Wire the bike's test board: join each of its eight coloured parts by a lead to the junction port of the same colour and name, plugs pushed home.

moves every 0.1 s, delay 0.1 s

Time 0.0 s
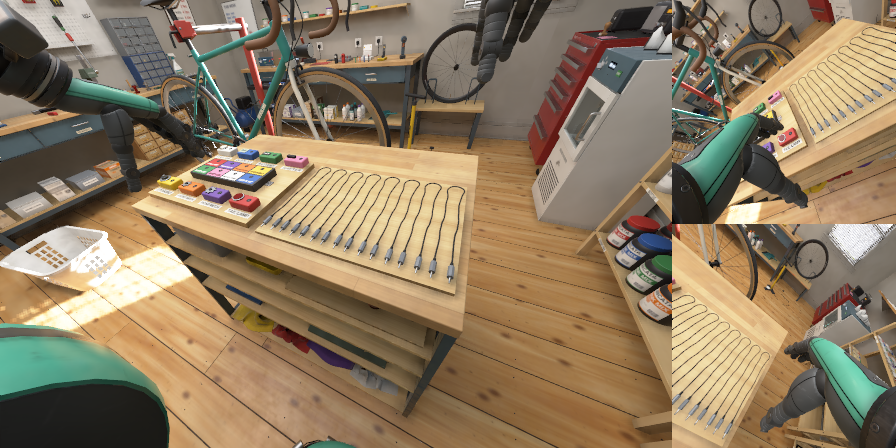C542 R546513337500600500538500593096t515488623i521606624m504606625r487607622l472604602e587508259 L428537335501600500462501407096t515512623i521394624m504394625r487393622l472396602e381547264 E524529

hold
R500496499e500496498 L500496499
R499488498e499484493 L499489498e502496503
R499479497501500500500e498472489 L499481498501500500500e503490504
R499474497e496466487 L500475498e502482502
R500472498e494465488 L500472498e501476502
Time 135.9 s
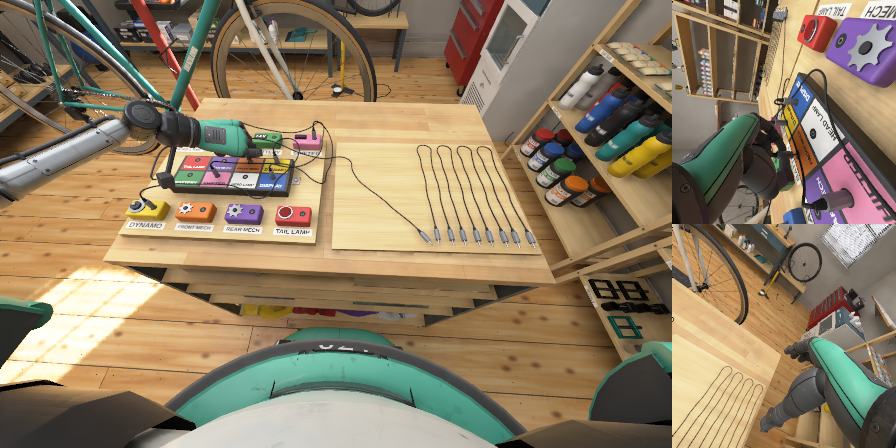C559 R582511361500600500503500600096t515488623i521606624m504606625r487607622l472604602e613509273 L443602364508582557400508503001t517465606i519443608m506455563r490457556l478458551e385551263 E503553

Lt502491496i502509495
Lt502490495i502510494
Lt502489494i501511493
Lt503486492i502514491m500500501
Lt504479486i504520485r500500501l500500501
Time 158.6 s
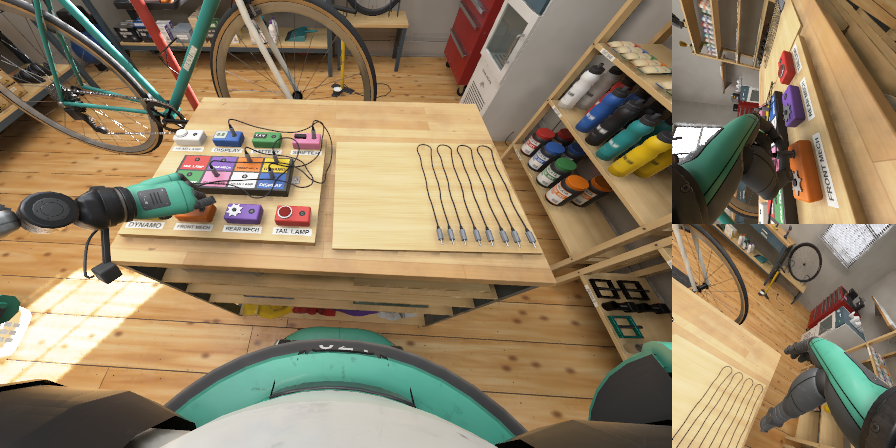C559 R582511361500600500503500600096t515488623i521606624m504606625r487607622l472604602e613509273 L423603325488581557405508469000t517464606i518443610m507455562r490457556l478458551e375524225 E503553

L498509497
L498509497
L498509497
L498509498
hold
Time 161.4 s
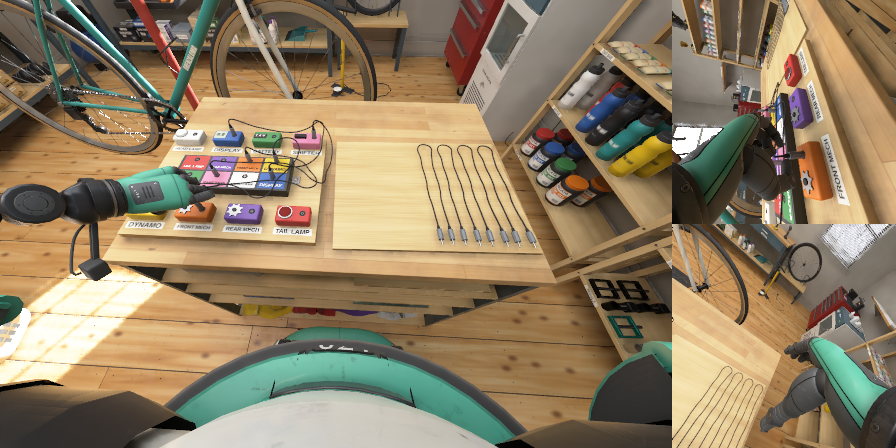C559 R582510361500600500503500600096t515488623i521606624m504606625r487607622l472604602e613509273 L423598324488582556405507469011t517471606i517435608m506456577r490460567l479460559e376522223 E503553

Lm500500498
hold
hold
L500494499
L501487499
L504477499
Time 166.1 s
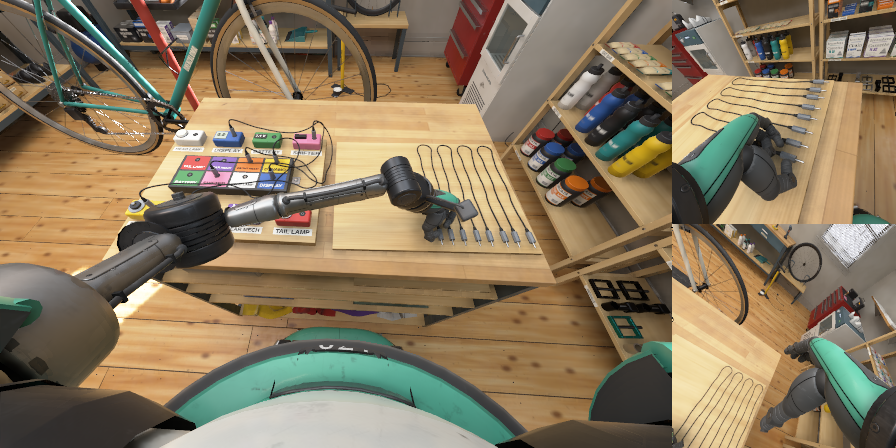C559 R582511361500600500503500600096t515488623i521606624m504606625r487607622l472604602e613509273 L561614314524593472425499433011t517471606i517435608m506457575r490460566l479461560e448574292 E503553

L499507499
L499506500
L499504500
L500503499
hold
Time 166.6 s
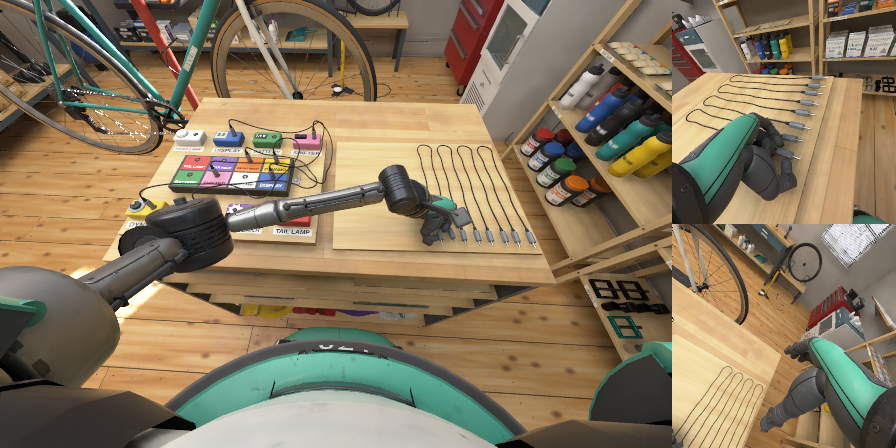C559 R582511361500600500503500600096t515488623i521606624m504606625r487607622l472604602e613509273 L561617314525593472425500433010t518471606i518435607m506457575r490460566l479461560e448576290 E503553

hold
L500502500t500498500i500502500
Lt500495500i501505500
hold
Li500505500
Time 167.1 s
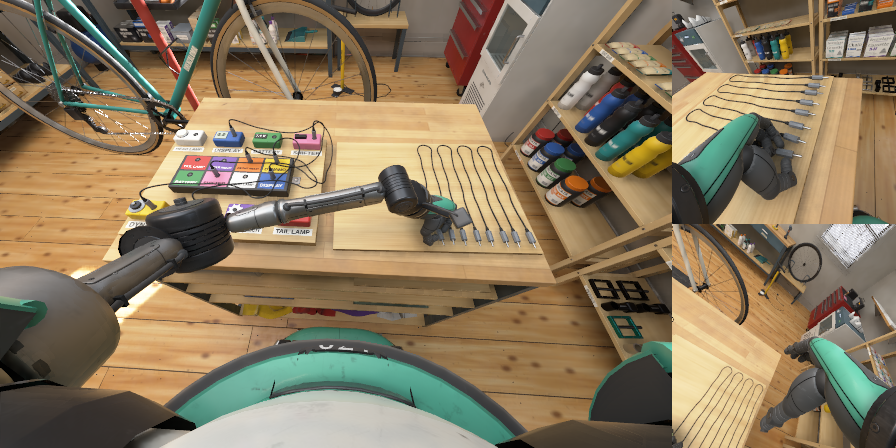C559 R582511361500600500503500600096t515488623i521606624m504606625r487607622l472604602e613509273 L561617314525593472425500433006t518468606i518438607m506457574r490460566l479461560e448576290 E503553

Li500504501
Li500504501
Lt499502500i500501500
Lt500499499i501502498m500500498r500500498l500500498
Lt500497498i501503497m500500497r500500497
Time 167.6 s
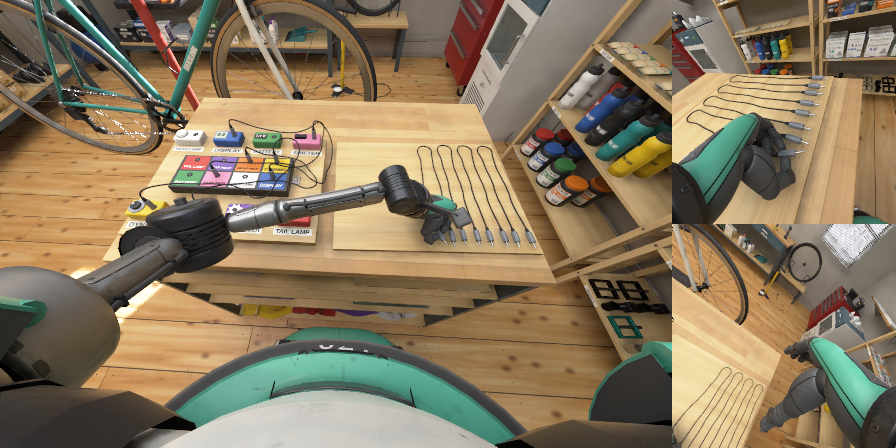C559 R582511361500600500503500600096t515488623i521606624m504606625r487607622l472604602e613509273 L561617314525593472425500433003t518467606i518442608m506457574r490460566l479461560e448576290 E503553

Lm500500497r500500497l501500497
Lt500496499i500504499m500500497r500500497
Lt500496499m500500497r500500497l501499498
Lm500500497r500500497l500500498
Lt500494498i501505498m500500497r500500497l500500498
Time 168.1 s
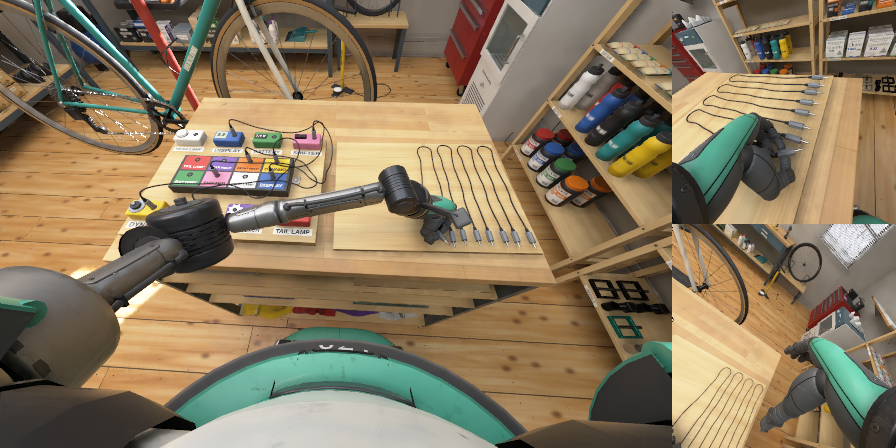C559 R582511361500600500503500600096t515488623i521606624m504606625r487607622l472604602e613509273 L561618314525593472425500433001t518466605i519443607m506456569r490460562l479460556e448576290 E503553

L499499500t501490496i502509496m500500497r500500497l500500498
L499496500t501487494i502512494m500500497l500499498
L500489500t501489494i502510495m500500497r500499498l500499498
L500481500t500492496i501507497m500500497r500499498l500499498
L496475501501501500500t500495497i501505498m500499498
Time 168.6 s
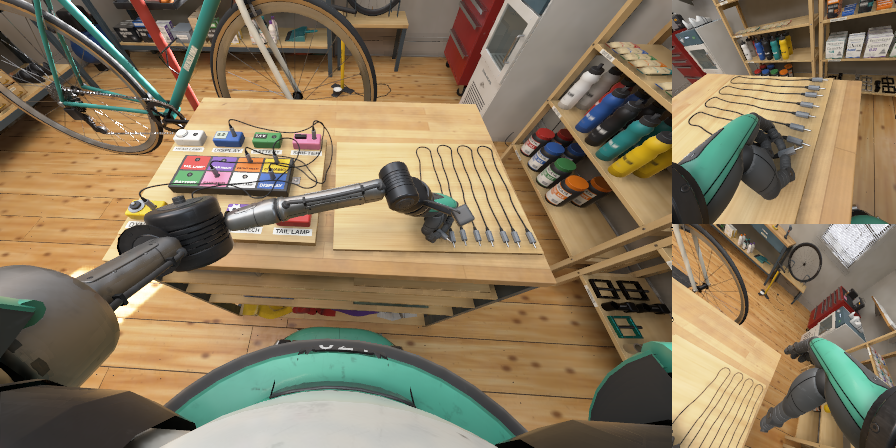C559 R582511361500600500503500600096t515488623i521606624m504606625r487607622l472604602e613509273 L561614314525593472425500433000t519465606i520443607m506456565r490459558l479459552e447575291 E503553

L491472503502502501500r499499498l500499499
L477475508505503502500t500494497m500499499
L464481512508505502500i500506497r499499499e468486507
L455486515510507502500t500492496i500507497r500498500
L452487516511508503500t501490495i501509496
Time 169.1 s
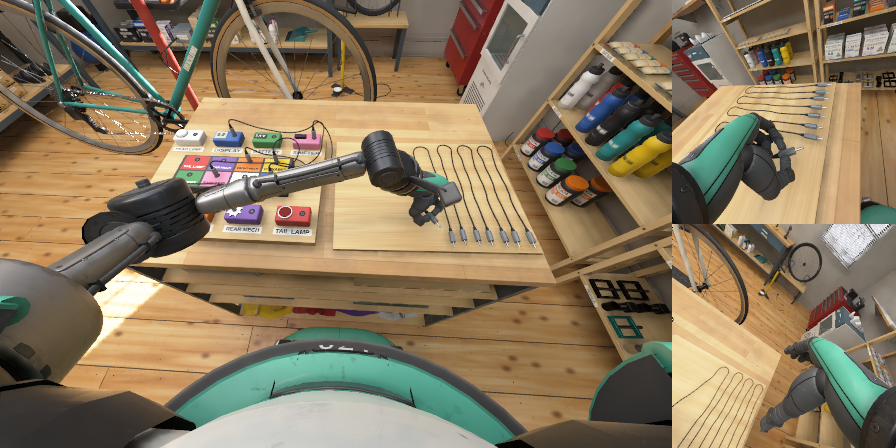C559 R582511361500600500503500600096t515488623i521606624m504606625r487607622l472604602e613509273 L549602318521596480422505438001t518465606i519443607m506455563r490458556l478458551e439570294 E503553

L451488516511508503500t501489494i502510495
L451488516511508504500t501488493i502511494
L451488516511508504500t501486492i502512493
L452488517511508503500
L451489517511508503500t501485492i502513493
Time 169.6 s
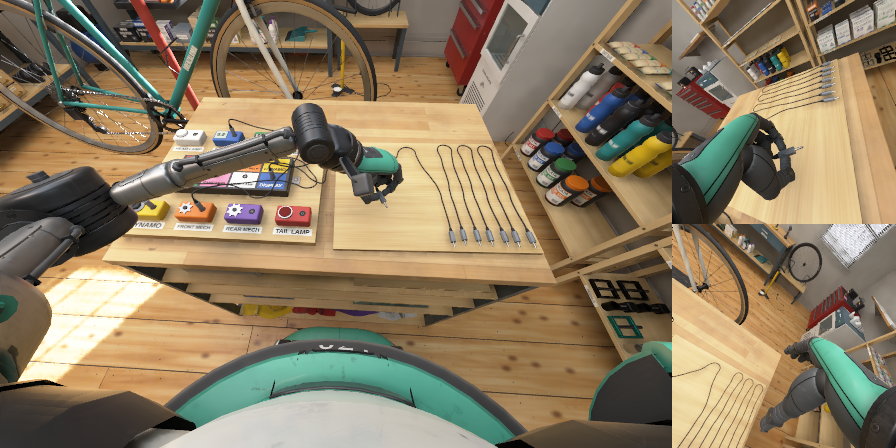C559 R582511361500600500503500600096t515488623i521606624m504606625r487607622l472604602e613509273 L522595327514599499413511452000t519465606i521444608m506455562r490457556l478458551e416562291 E503553

L451489516511508503500t501487493i499512494r500500499
L451488516511508503500t502489494i499510495e465480481
L451488517511508504500t502488493i501511493
L451489517511508504500t502486492i502512492
L451489517511508503500
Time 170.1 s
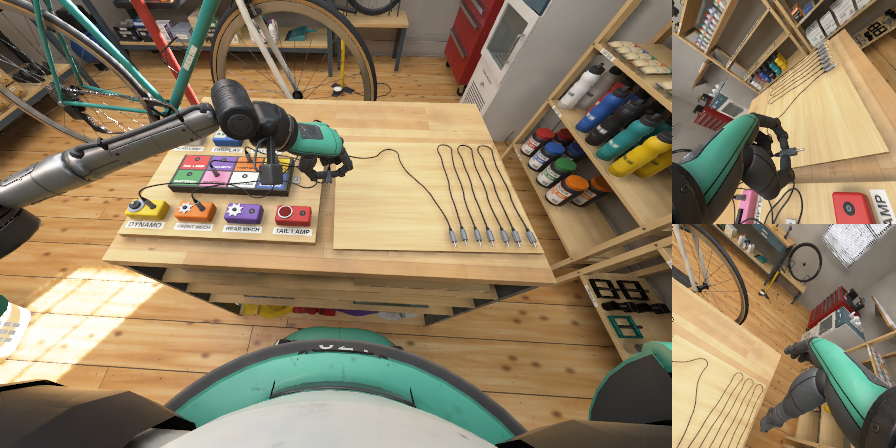C559 R582510361500600500503500600096t515488623i521606624m504606625r487607622l472604602e613509273 L494589336509598518406514469000t518465606i525445608m506455562r490457556l478458551e397552280 E503553

L451489516511508503500t502491495i496508496
L450489516512508503500t502493496i501505497
L450490517512508503500i501505497
L451490517511507504500
L452497516511508504500t500493497
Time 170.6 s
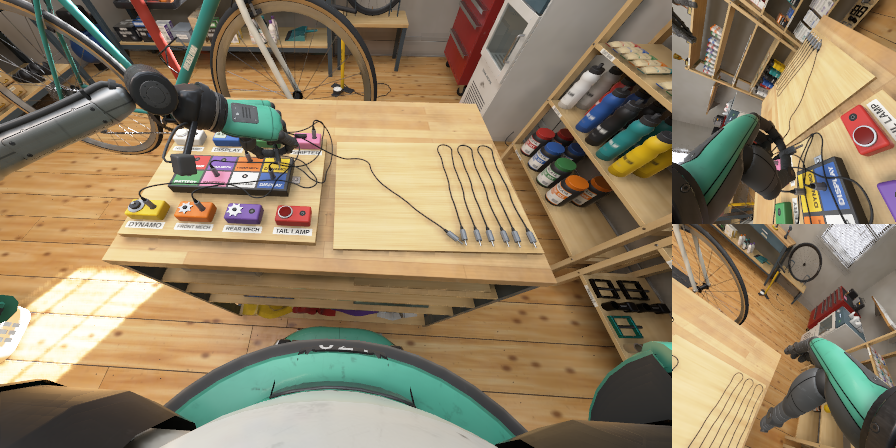C559 R582510361500600500503500600096t515488623i521606624m504606625r487607622l472604602e613509273 L467583345507592538402514486000t519465606i519444608m506455562r490457556l478458551e384545266 E503553

L454506515512508503500
L457518513511507503500i501506497
L462527510510507503500
L473529507508505503500
L485526504505503502500
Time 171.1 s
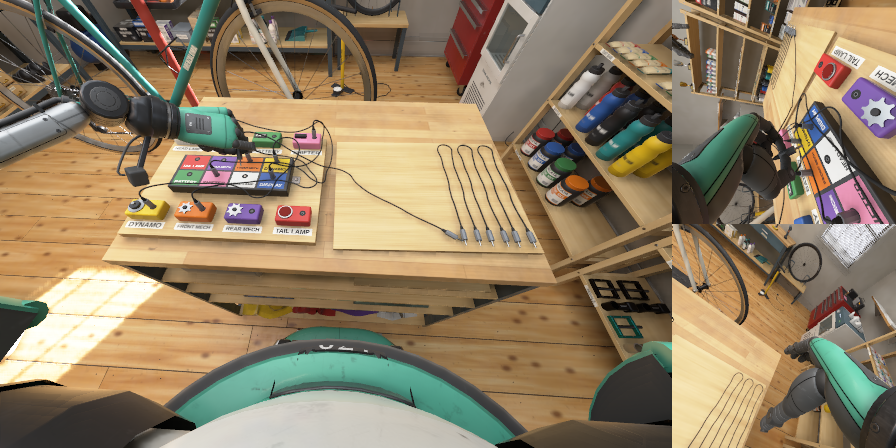C559 R582510361500600500503500600096t515488623i521606624m504606625r487607622l472604602e613509273 L444590352509583555400509501000t519465606i518444608m506455562r490457556l478458551e379542255 E503553

L493518502
L498510500
L501505499
hold
hold
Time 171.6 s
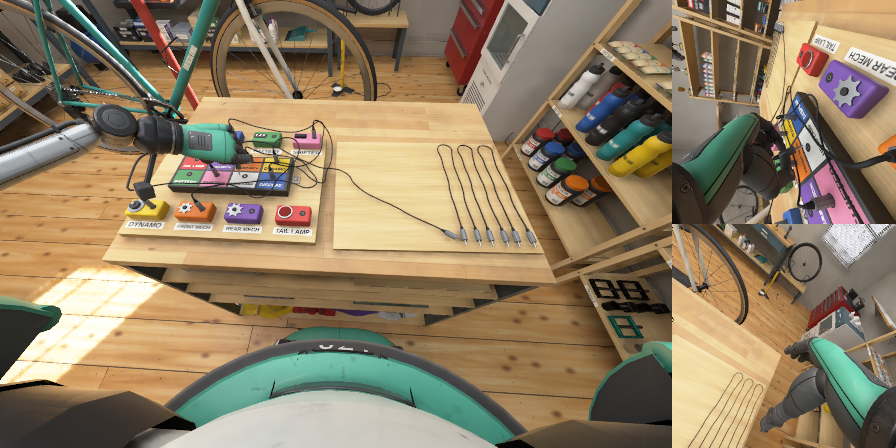C559 R582510361500600500503500600096t515488623i521606624m504606625r487607622l472604602e613509273 L442597353508582557400508503000t519464606i518444608m506455562r490457556l478458551e379544255 E503553

L500499500
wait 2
L500502500506500500500
L500504501512500499500
L501506502513500499500t500494497
L502506503510500499500i501505497e499499497
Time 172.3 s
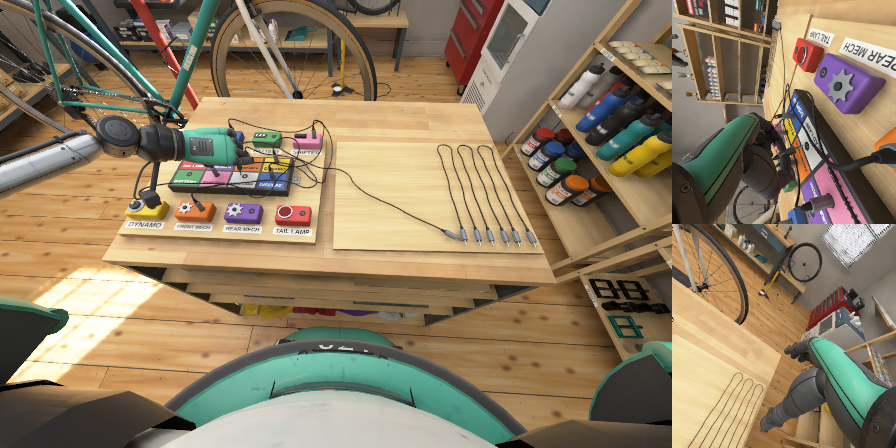C559 R582510361500600500503500600096t515488623i521606624m504606625r487607622l472604602e613509273 L442598354509575565400508504000t519465606i518444608m506455562r490457556l478458551e379544253 E503553

L503506504506500500500
L503505505
L503505502
L501502499t501495498i501505498
L499500495497500500500
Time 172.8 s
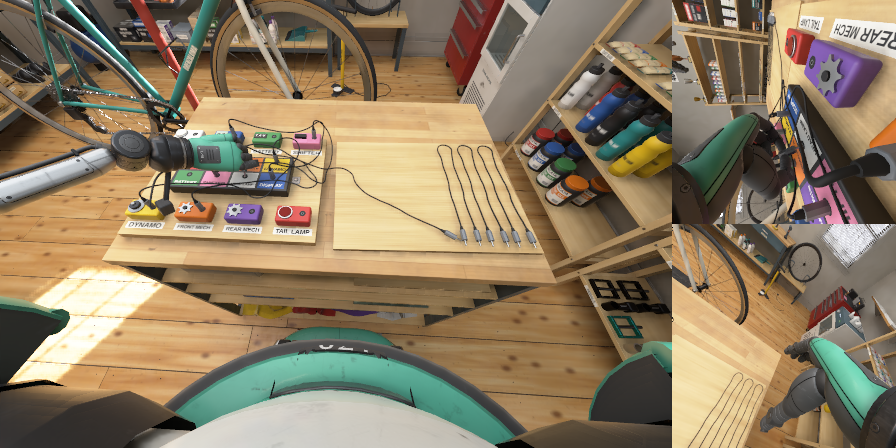C559 R582511361500600500503500600096t515488623i521606624m504606625r487607622l472604602e613509273 L443601356509570571400508505000t518464606i518443608m506455562r490457556l478458551e379545253 E503553

L499497494494500500500
L500498493492500500500t501494497i501506497
L500498493492500500500t500495497i501505497
L500499493493500500500
L500500494494500501500
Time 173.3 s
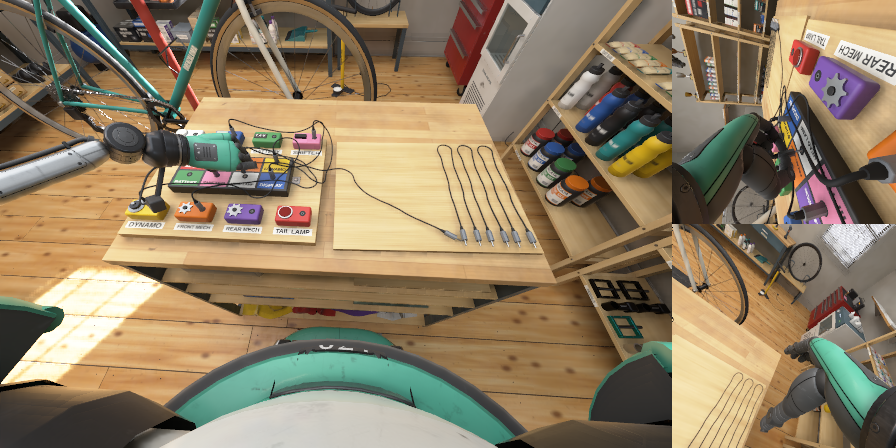C559 R582511361500600500503500600096t515488623i521606624m504606625r487607622l472604602e613509273 L443600352509578562400508504001t519465606i518443608m506455562r490457556l478458551e379544253 E503553

L500502495495500501500t500495498i501506497
L500502496496500500500
L500502498t500494497
Lt501493497i502508496
Lt501492496i502509495
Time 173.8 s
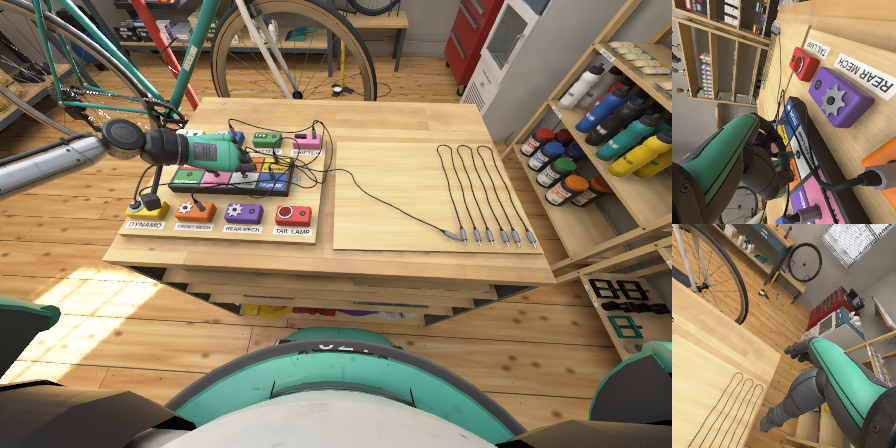C559 R582511361500600500503500600096t515488623i521606624m504606625r487607622l472604602e613509273 L443601350508582557400508503001t517465606i518443608m506455562r490457556l478458551e379544253 E503553

L500501500t502491495
Lt501489495i501511494
Lt502488494i502512493
hold
Lt503484491i504516489m500500501r500500501
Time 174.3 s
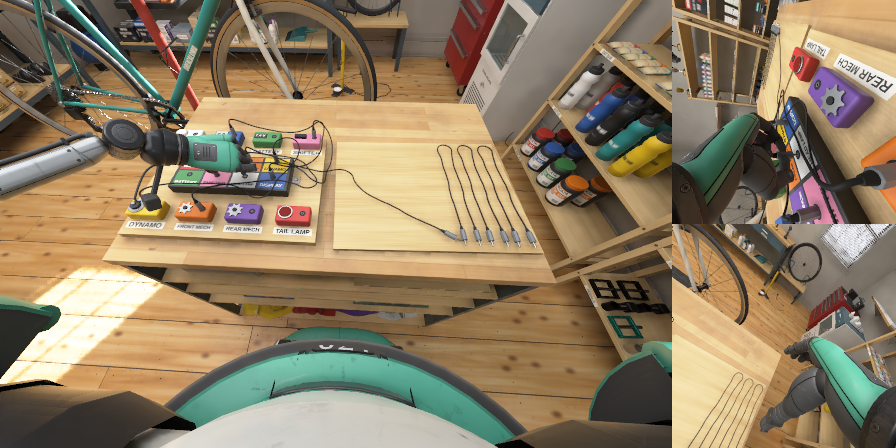C559 R582511361500600500503500600096t515488623i521606624m504606625r487607622l472604602e613509273 L443601350508582557400508503001t517465606i518443609m506455562r490457556l478458551e379544254 E503553

L499501500t504477485i506522483
Lt504474482i506524480
L498501500
Lr500500499
L498501499i506525480m500500499
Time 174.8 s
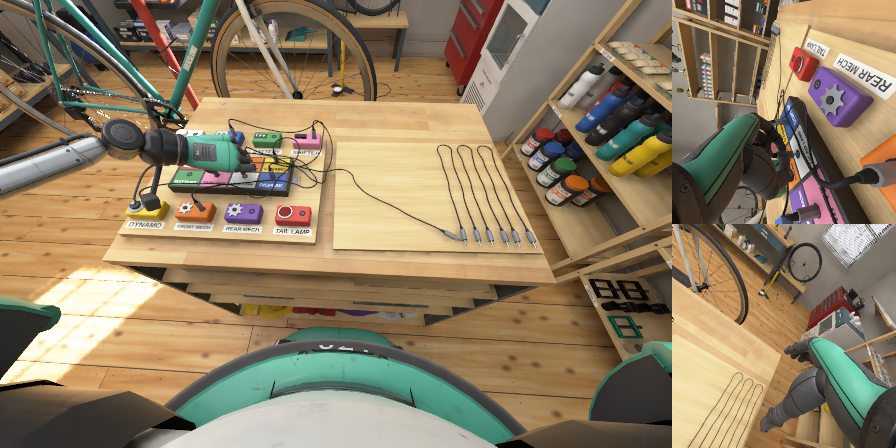C559 R582511361500600500503500600096t515488623i521606624m504606625r487607622l472604602e613509273 L442601350509582557400508503000t517464607i518443609m506455563r490457556l478458551e379544253 E503553

L498502499t504474481
hold
L498504500
L498505499
L498506499
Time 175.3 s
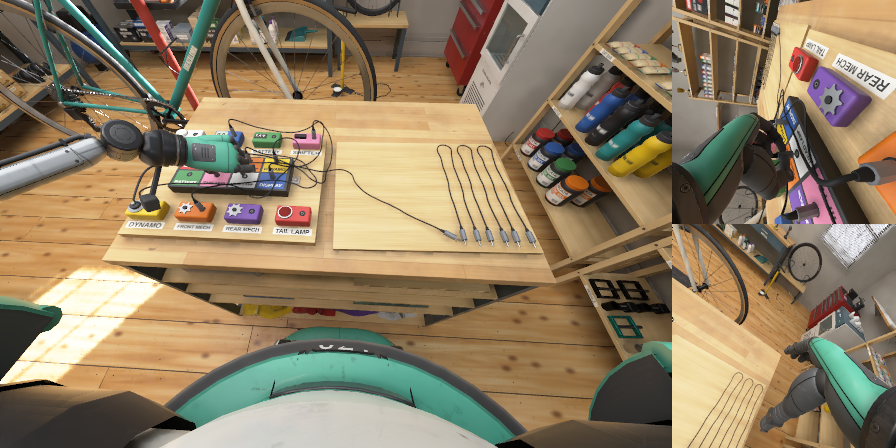C559 R582511361500600500503500600096t515488623i521606624m504606625r487607622l472604602e613509273 L442601350509582557400508503000t517464607i518443609m506455562r490457556l478458551e379544253 E503553

hold
L498506500
hold
hold
hold
L497506500
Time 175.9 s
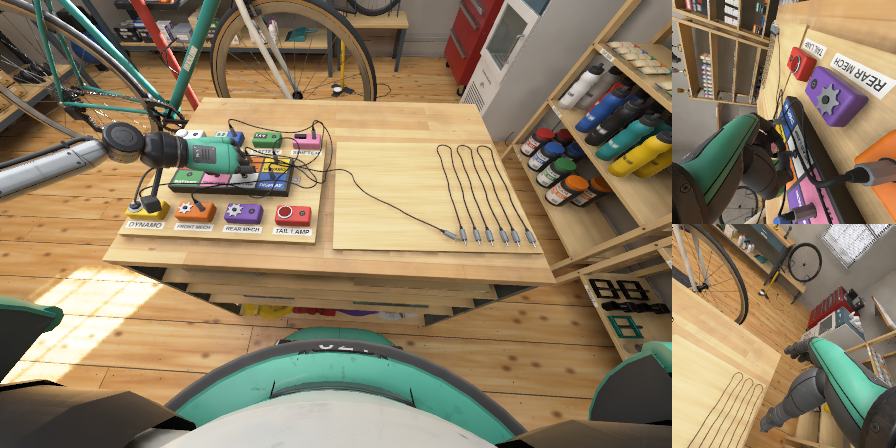C559 R582511361500600500503500600096t515488623i521606624m504606625r487607622l472604602e613509273 L442602350509581557400508503000t517464607i518443609m506455562r490457556l478458551e379544253 E503553

L497507499
L497508499
L497509499
L497511499
L497511499t505474481i506527478
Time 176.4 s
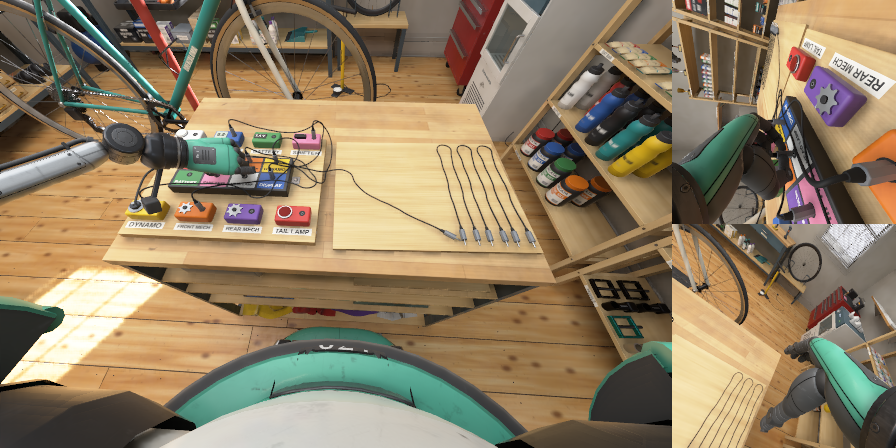C559 R582511361500600500503500600096t515488623i521606624m504606625r487607622l472604602e613509273 L442603350509581558400508503000t516463606i518442610m506455562r490457556l478458551e378544253 E503553

L497511499
L497512499
hold
hold
hold
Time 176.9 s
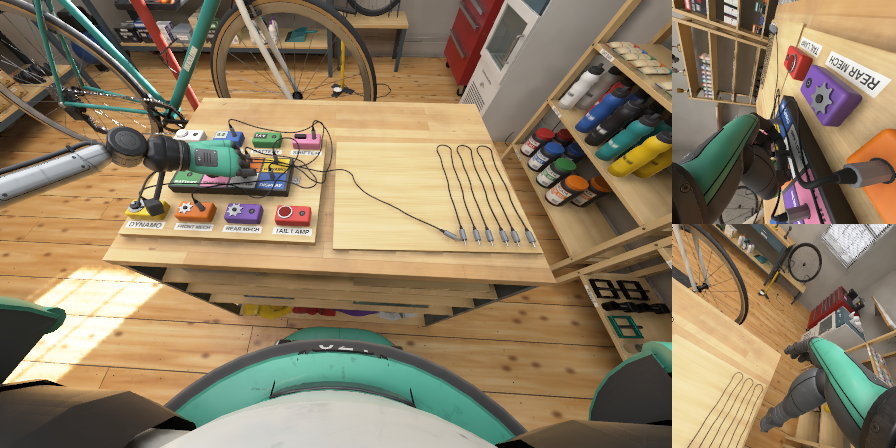C559 R582511361500600500503500600096t515488623i521606624m504606625r487607622l472604602e613509273 L442604350509581557400508503000t514462605i518441610m506455562r490457556l478458551e379545253 E503553

hold
L499504500t507476483i506527478
L501503501t505482489i504521484m500500502r500501502l500501501
L501502501t504496497i501506493m500501508r500501503l500501502
L501500500t503507502i499495497r500502508l501502507
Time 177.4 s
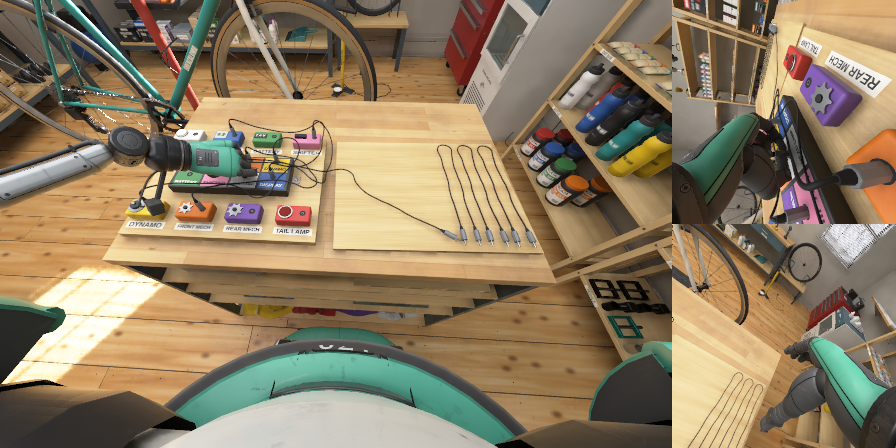C559 R583510361500600500503500600096t515488623i521606624m504606625r487607622l472604602e613509273 L442605350509582557400508503000t515463605i519442610m506455563r490457557l478459552e379545254 E503553

L500494499t503509503i499493498m500501510r500502505
L499486498t502509503i499492499m500500508r500501504
L499483499t500504499i499497500m500501505r500500504l500501502
L500486498t500500498m500500502r500500503l500500502
L500492499l500500501
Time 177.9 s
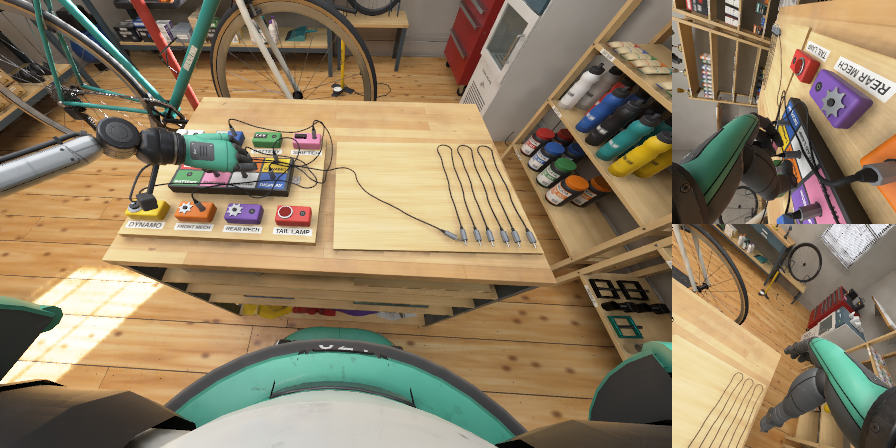C559 R582510361500600500503500600096t515488623i521606624m504606625r487607622l472604602e613509273 L442599349508582557400508503011t518472607i517435607m507457575r490459565l479461559e379543252 E503553

Li500501500
L500499500m500500499
hold
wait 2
L500495498
L500488496
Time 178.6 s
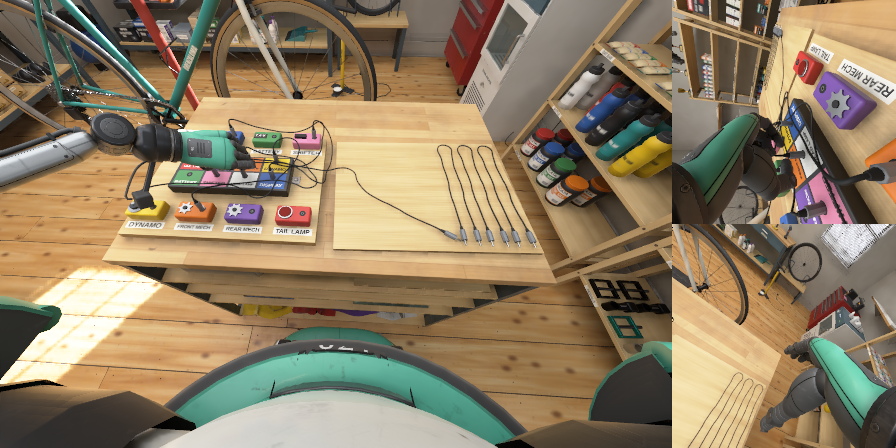C559 R582511361500600500503500600096t515488623i521606624m504606625r487607622l472604602e613509273 L442598349508582557400508503010t518471606i518436607m507457574r490459566l479461559e378542252 E503553

L500479493
L503473490499499499500
L514475488496497498500
L527482487492494497500
L540490488489492496500
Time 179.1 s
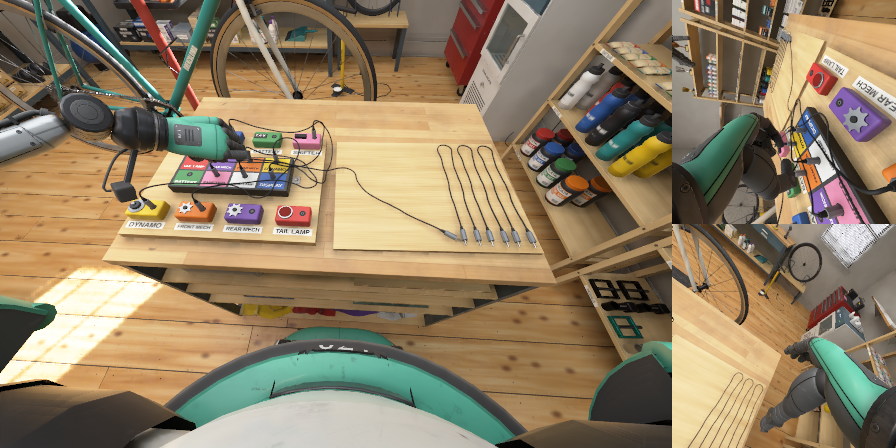C559 R582510361500600500503500600096t515488623i521606624m504606625r487607622l472604602e613509273 L445587345508583555400509501010t518471606i518436607m507457574r490459566l479461559e377538249 E503553

L548496489488490495500
L552498489487489494500e511513526
L552497488487489494500e513512528
L551497488487489494500
L551498488487489494500
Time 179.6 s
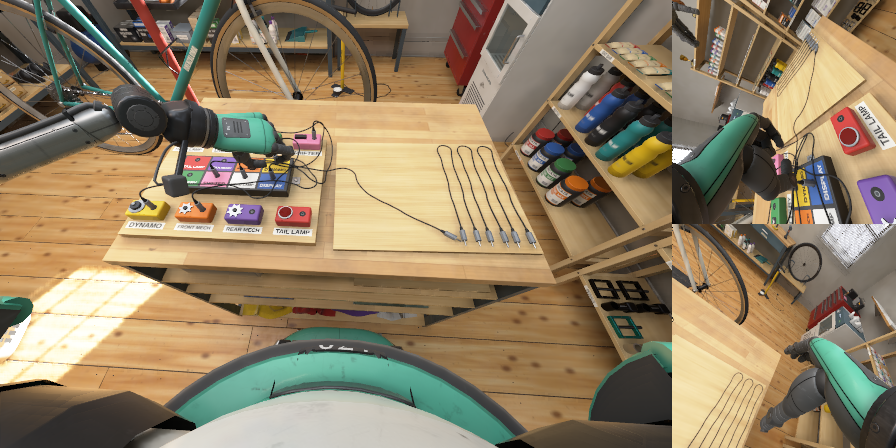C559 R582511361500600500503500600096t515488623i521606624m504606625r487607622l472604602e613509273 L470585338508592537403517480010t518471606i518436607m507457574r490459566l479461559e381544260 E503553

L551498488487489494500
L551498488487489494500
L551497488487489494500
L551498488487489494500e531515529
L550498488487489494500e534514527
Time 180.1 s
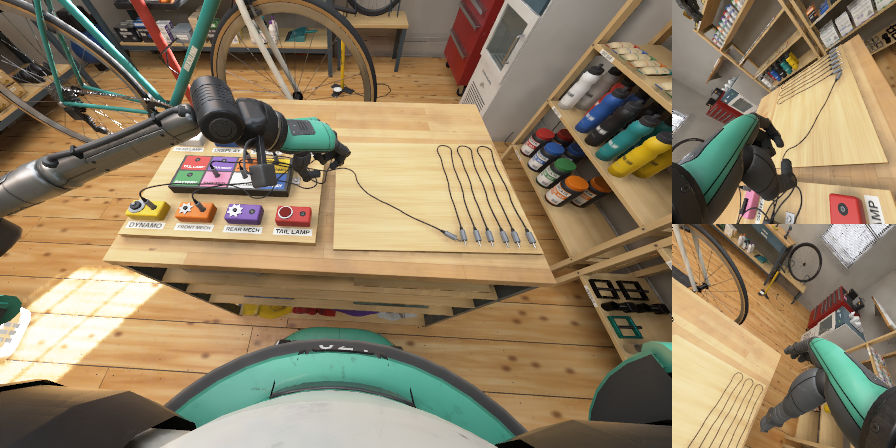C559 R582511361500600500503500600096t515488623i521606624m504606625r487607622l472604602e613509273 L498584332514598516412519457010t518471606i518436607m507457574r490459566l479461559e395553278 E503553

L550499488487489494500e537514525
L550500488487489494500
L549503488487489494500
L547509489488489494500
L545517489488489494500
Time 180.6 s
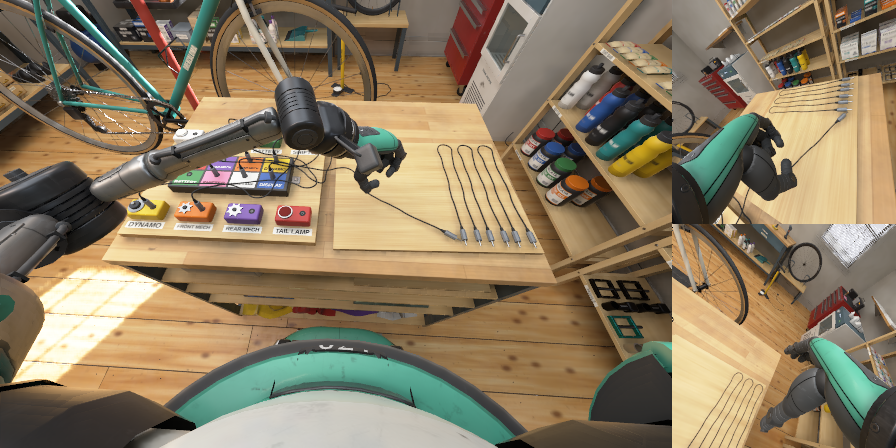C559 R582510361500600500503500600096t515488623i521606624m504606625r487607622l472604602e613509273 L526584325524597495425515436010t518471606i518436607m507457574r490459566l479461559e416561291 E503553

L543524489487489494500
L542527490487489494500
L540528490488490494500e533519494
L537528491489491494500e530517492
L527527493492493496500e522516491
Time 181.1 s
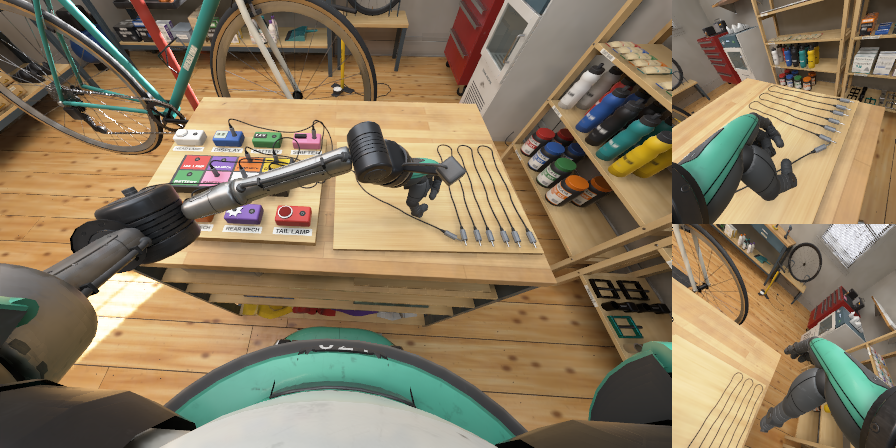C559 R582511361500600500503500600096t515488623i521606624m504606625r487607622l472604602e613509273 L550597319537590478441505420010t518471606i518436607m507457574r490459566l479461559e436572292 E503553

L516525495495495498500e513513492
L507517498
L501510500500499499500
hold
hold
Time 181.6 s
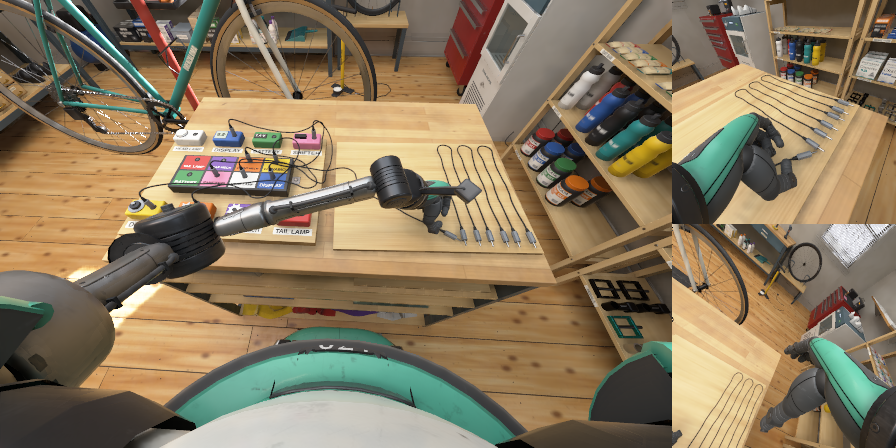C559 R582511361500600500503500600096t515488623i521606624m504606625r487607622l472604602e613509273 L559607317542587474447500415010t518471606i518436607m507457574r490459566l479461559e443578288 E503553

L500500500
hold
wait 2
L505503497500501500500
L511506494500502500500
L516510491500503500500
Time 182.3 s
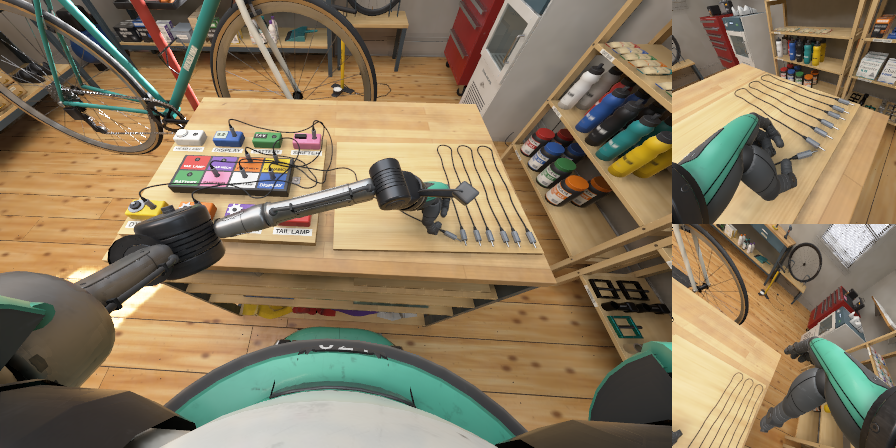C559 R582511361500600500503500600096t515488623i521606624m504606625r487607622l472604602e613509273 L560608317542587474447500415010t518471606i518436607m507457574r490459566l479461559e444578288 E503553

L516512491500503500500
L512512493
L506511496
L502510498
L501507499
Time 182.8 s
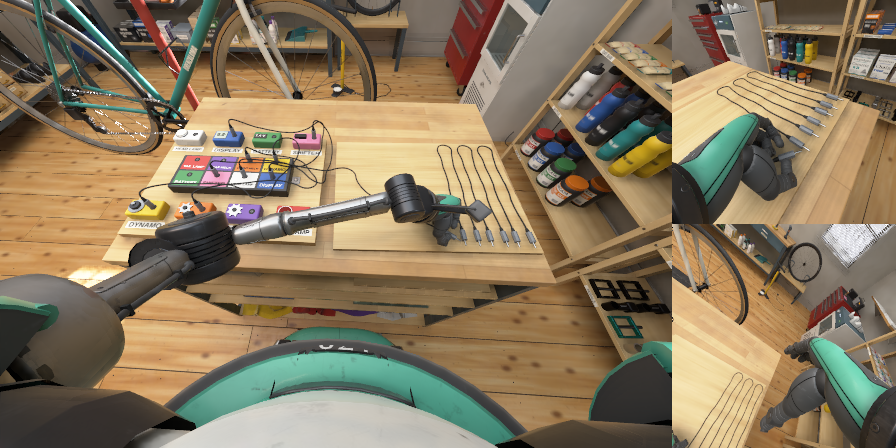C559 R582511361500600500503500600096t515488623i521606624m504606625r487607622l472604602e613509273 L566615313541587472444500417010t518471606i518436607m507457574r490459566l479461559e450580287 E503553

L500505500
L500504500
hold
hold
Lt499500501
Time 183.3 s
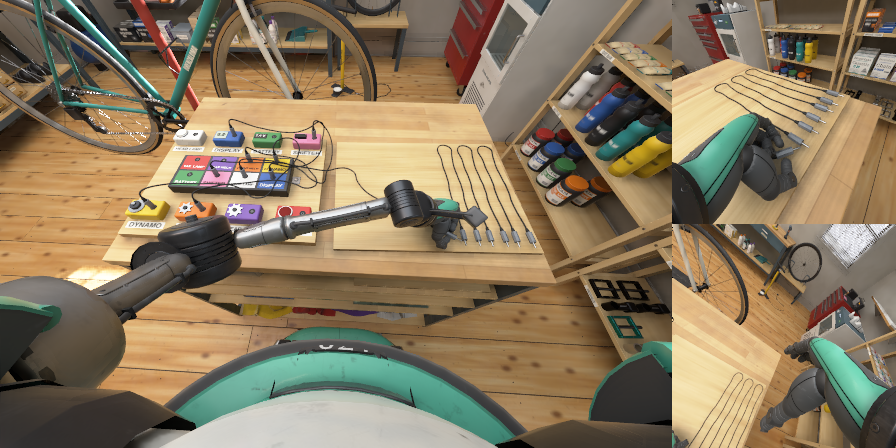C559 R582511361500600500503500600096t515488623i521606624m504606625r487607622l472604602e613509273 L567617313541587472444500417010t518471606i518436607m507457574r490459566l479461559e450581286 E503553

Lt499495501i500504501
hold
Li501505500
Li501505500
Li501505500
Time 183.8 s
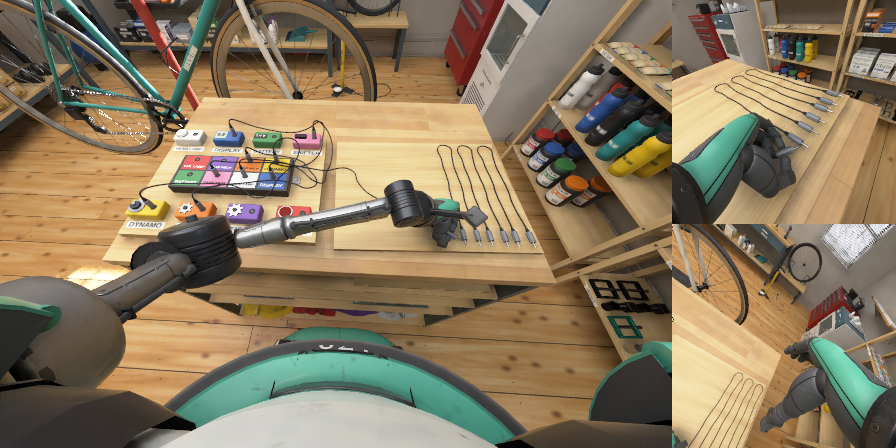C559 R582511361500600500503500600096t515488623i521606624m504606625r487607622l472604602e613509273 L567617313541587472444500417004t518466607i518439608m507457574r490459566l479461559e450581286 E503553

Li500503500
Lt500501499i500501499
Lt500498498i500503497m500500497r500500497l500500498
Lt501497497i501504497l501500497
Lt500495498i501505498m500500497r500500497
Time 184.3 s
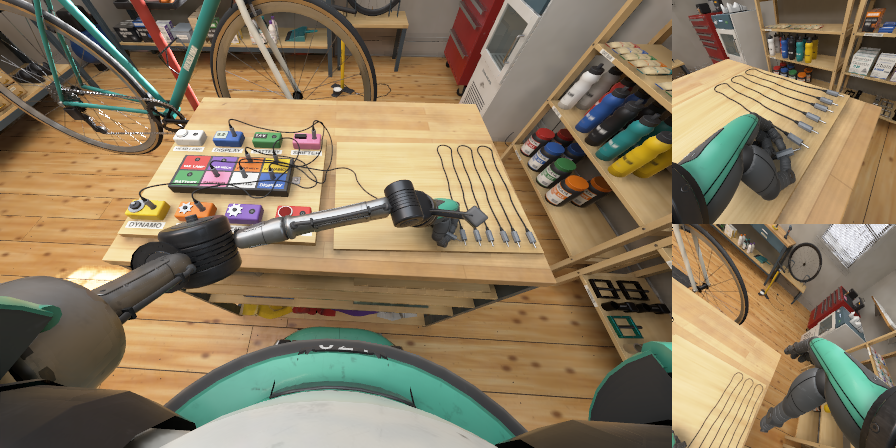C559 R582511361500600500503500600096t515488623i521606624m504606625r487607622l472604602e613509273 L567617313541587472444500417002t518466606i519443608m507457574r490459566l479461559e450581286 E503553

Lt500497499i501504499m500500497r500500497l501499498
Lt499499500i500502500m500500497l500500498
L500501500t500498500m500500497r500500497l500500498
Li500503499m500500497r500500497l500500498
Lt500497499i500504499m500500497l500499498
